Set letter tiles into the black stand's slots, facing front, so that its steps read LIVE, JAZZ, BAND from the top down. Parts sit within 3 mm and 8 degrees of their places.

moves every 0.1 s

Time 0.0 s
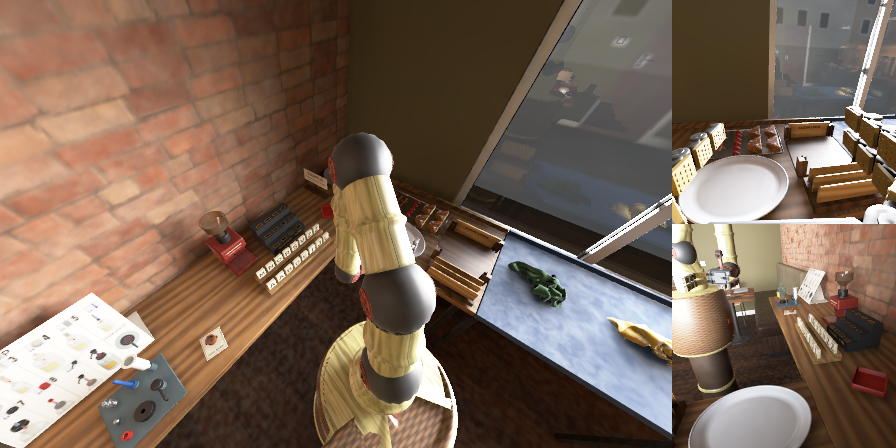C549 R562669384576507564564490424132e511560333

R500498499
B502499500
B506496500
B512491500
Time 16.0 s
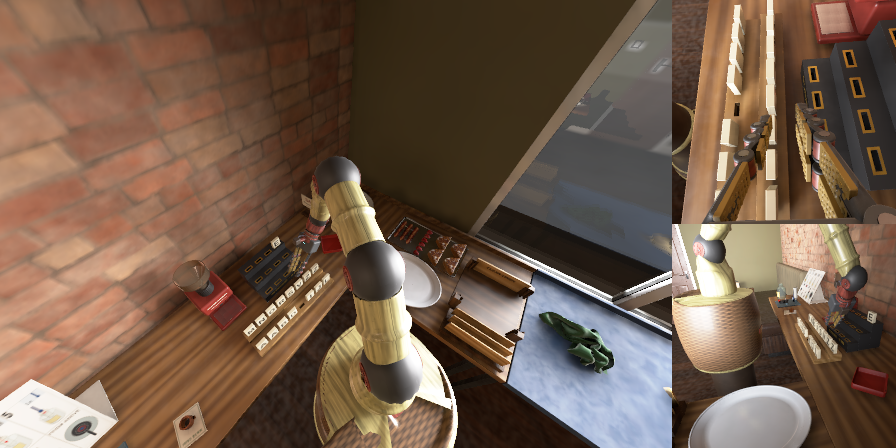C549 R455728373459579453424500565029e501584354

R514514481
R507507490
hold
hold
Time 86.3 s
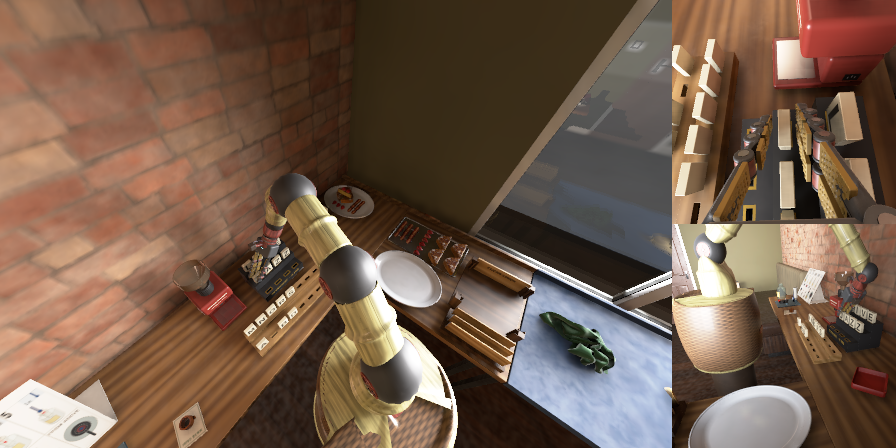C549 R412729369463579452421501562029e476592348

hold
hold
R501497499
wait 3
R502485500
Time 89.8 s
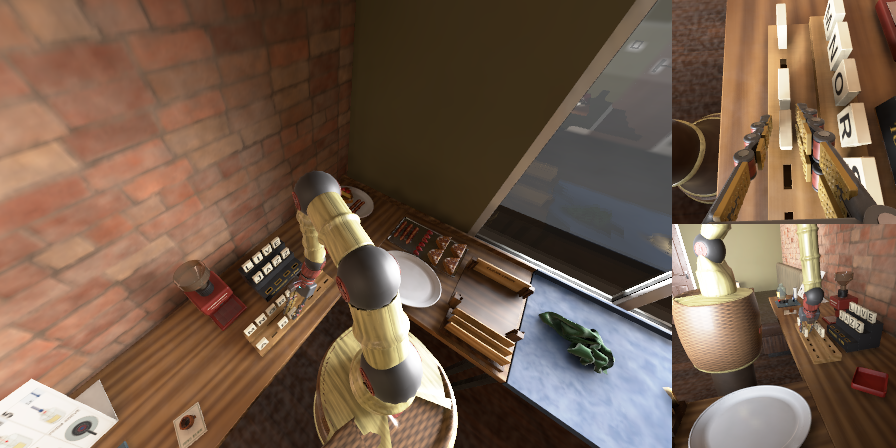C549 R453748335461581455424500565029e490590347

hold
hold
hold
R500499500
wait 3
R501498499500500500471
hold
hold
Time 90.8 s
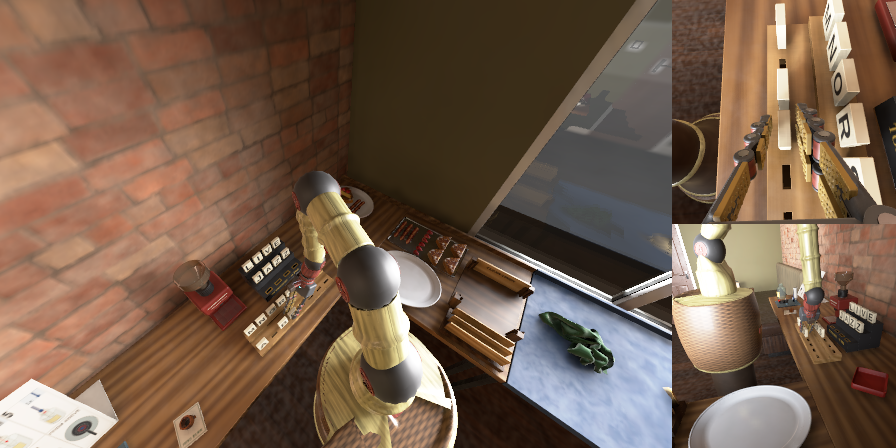C549 R453748335461581455424500565029e490590347

hold
hold
hold
hold
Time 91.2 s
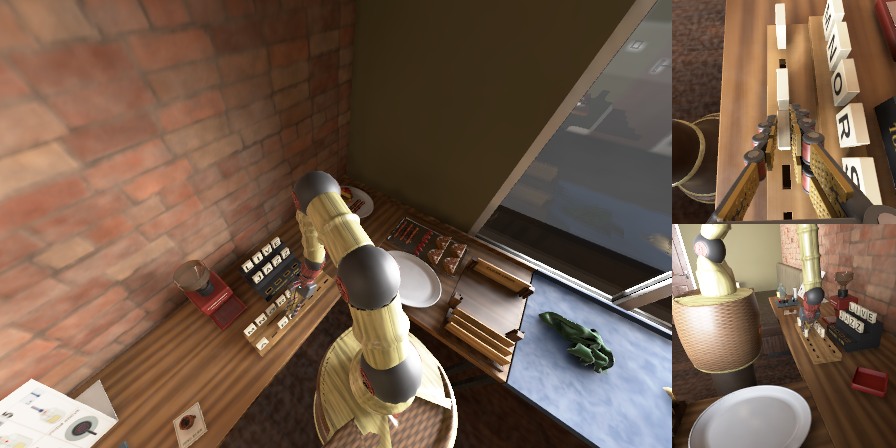C549 R453748335461581455424500565014e490590347

hold
hold
hold
R501495499
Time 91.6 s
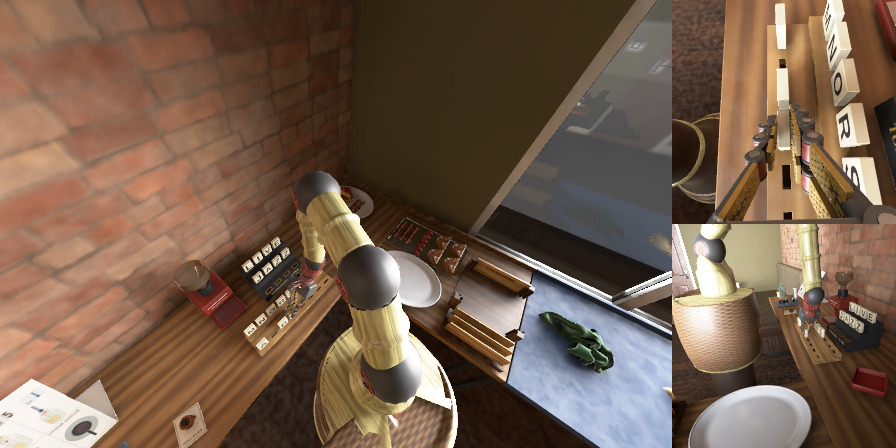C549 R453747335462581455424500565013e490589347

R501489499
R501480500
R501472499
R500464501
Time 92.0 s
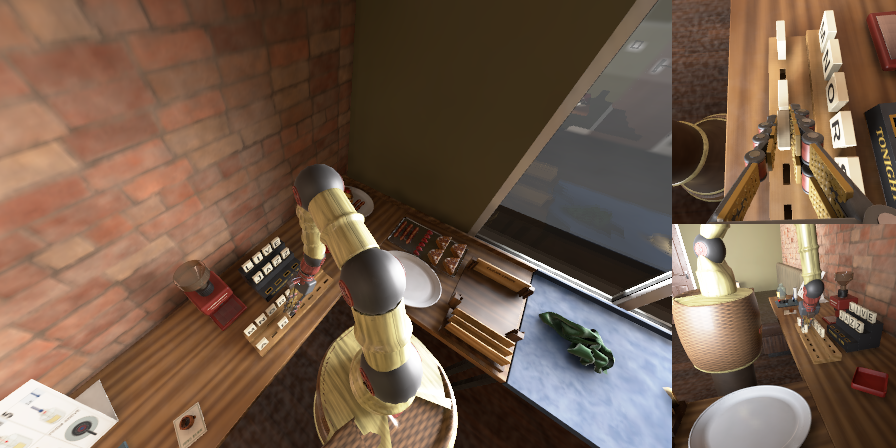C549 R453738335461581456424500565013e492583344

R500457505
R499458517499499500500
R498467532
R498479544499498500500
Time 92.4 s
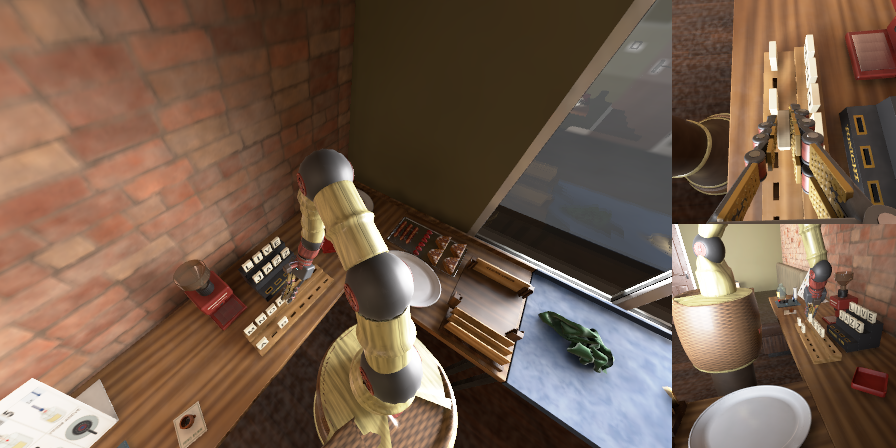C549 R451723346462581455424500565013e496571340

R498490550
R497496551500499500500
R497498550500499500500
R498498550501499500500
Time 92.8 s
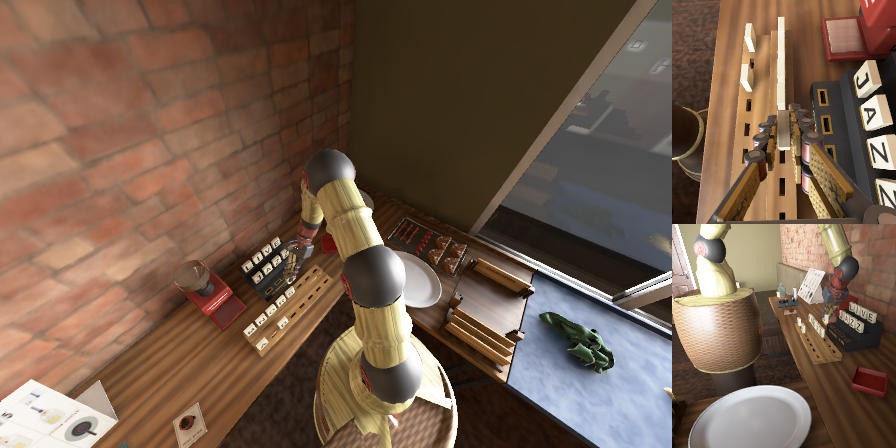C549 R450722367463580453422501563013e498576347

R498499549501499500500
R497500547
R497501543
R498502536
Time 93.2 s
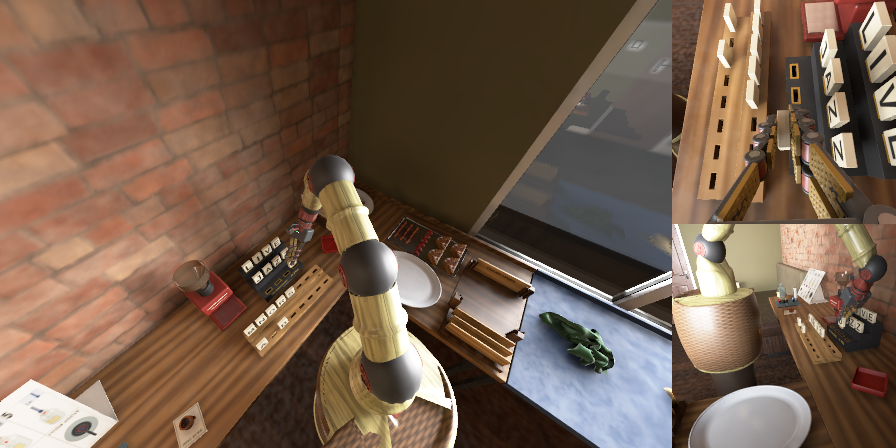C549 R449723386464580453422501562013e498585355

R498502526
R499500515
R500499505
hold
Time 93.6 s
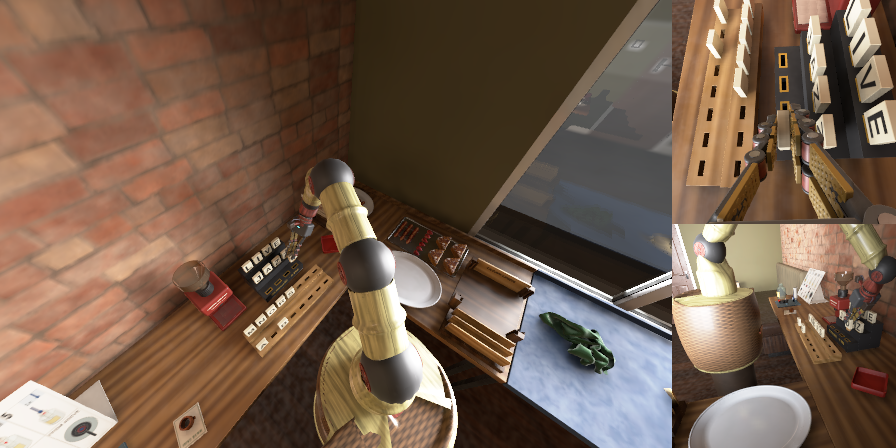C549 R448723392464581453422501562013e498589358

hold
hold
hold
R499499499
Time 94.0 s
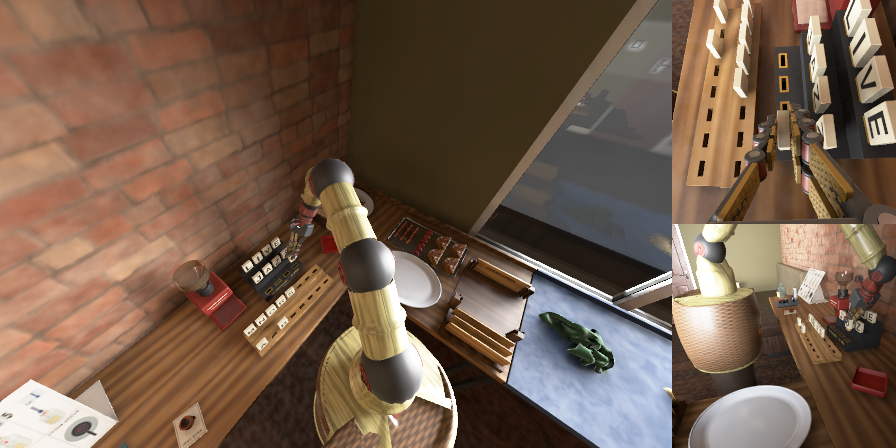C549 R448723393463581453422501562013e498589358

hold
hold
hold
R501510498500499501500
R501521498
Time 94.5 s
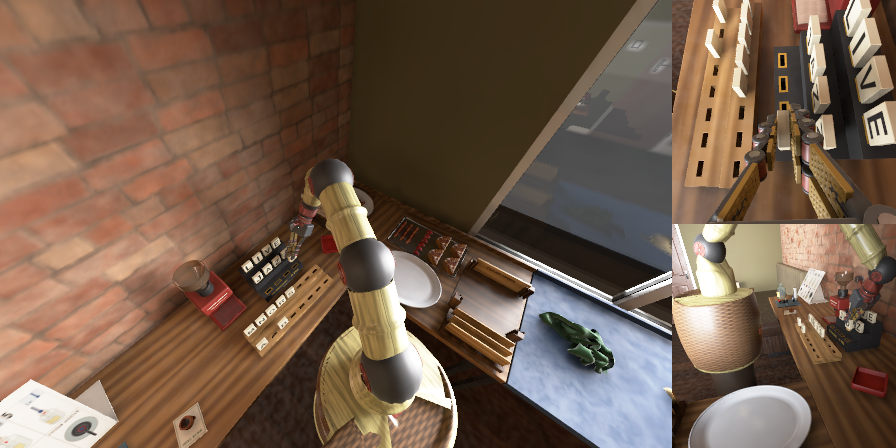C549 R448725393463581453421500562013e498590359

R500526498
R500522500500501500500
R500516498
R500510498
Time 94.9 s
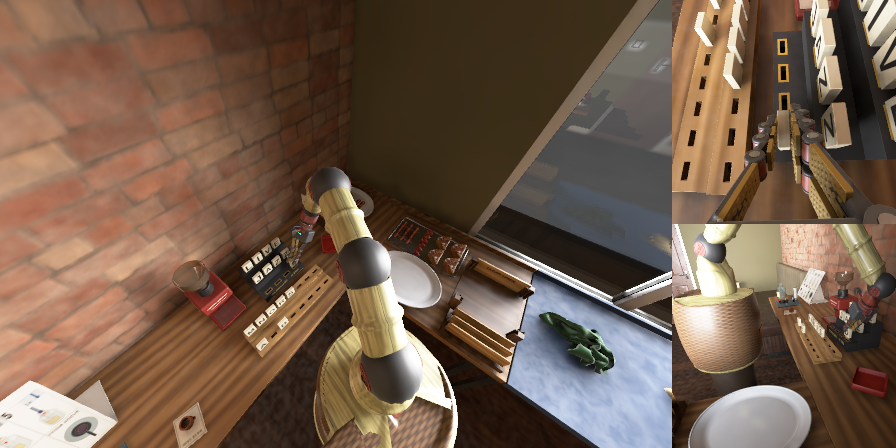C549 R448735392463580452422501562013e497598362

R500506498
R501506498
R500506499
R500507498
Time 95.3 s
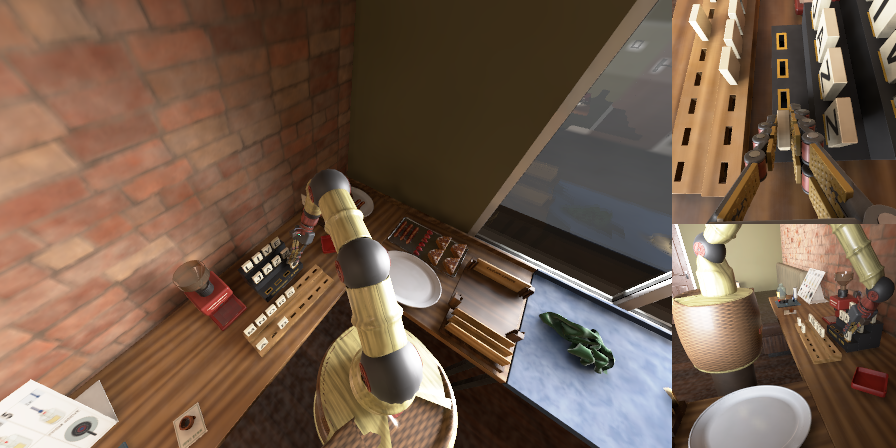C549 R448738393463580453422500562013e497601363

R500504498
hold
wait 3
R500498498500500500516
hold
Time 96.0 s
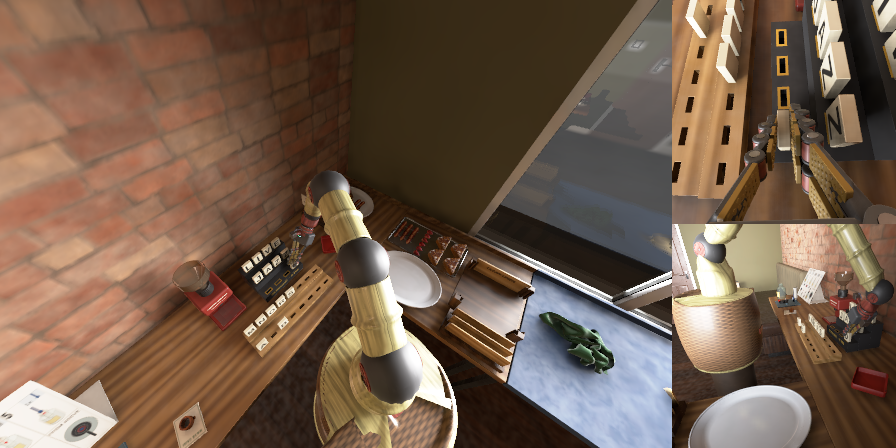C549 R448740392463580453422500562013e497601363

hold
hold
hold
hold
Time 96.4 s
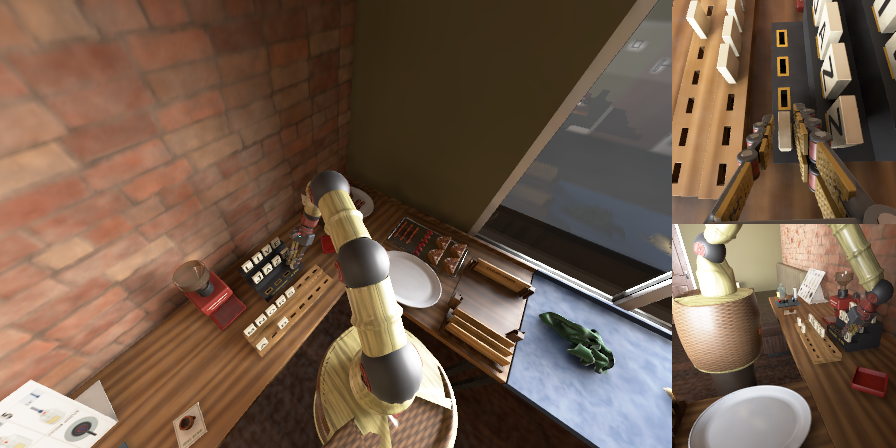C549 R448740392463580453422500562028e497601363

hold
hold
hold
hold
R501486499
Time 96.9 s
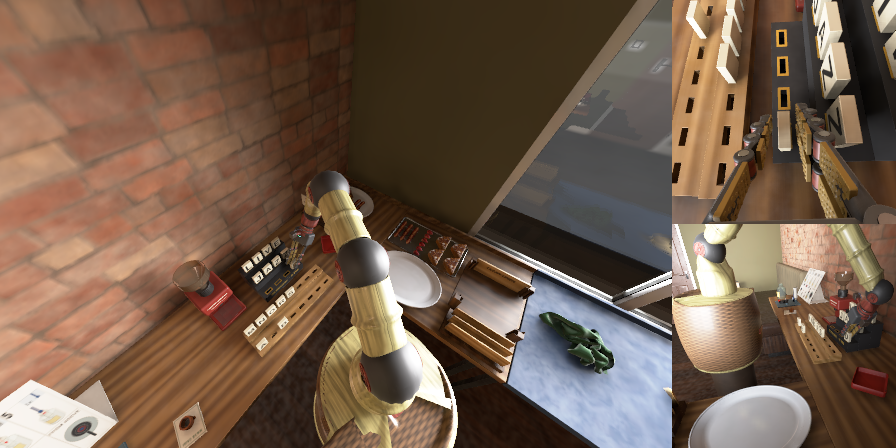C549 R448740392463580453422500562029e497601363

R500473497
R494466485
R488469469
R483479457
